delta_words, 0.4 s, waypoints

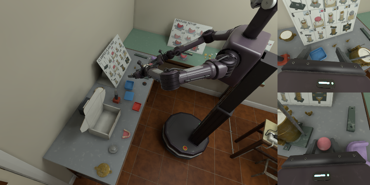R 219 1018 1193, -77 64 3, 4 0 100, 48. L 29 881 898, -56 64 52, 68 0 74, 86. Base. Camera 1039, 7 78 62, 100 -8 0

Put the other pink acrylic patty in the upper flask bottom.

R up 8 tipaway 0 close 10 L left 1 B500499500
